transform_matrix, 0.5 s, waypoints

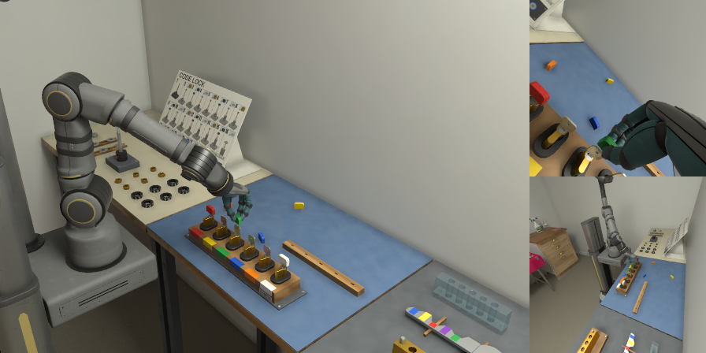R 348 -211 122, 1 0 -100, 100 -2 1, 4, tips 13 30 104, 18 48 105, 3 46 105. Base. Camera -335 -1098 823, 58 67 -47, 75 -66 1
matrix: 0.021 1.000 0.015 0.348 1.000 -0.021 -0.002 -0.211 -0.002 0.015 -1.000 0.122; gripper: 0.004; thumb: 0.013 0.030 0.104; index: 0.018 0.048 0.105; middle: 0.003 0.046 0.105
base: 0.000 0.000 0.000

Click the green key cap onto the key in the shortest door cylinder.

matrix: -0.031 0.999 0.022 0.349 1.000 0.031 0.004 -0.210 0.003 0.023 -1.000 0.117; gripper: 0.000; thumb: 0.014 0.040 0.101; index: 0.017 0.042 0.103; middle: 0.004 0.043 0.104
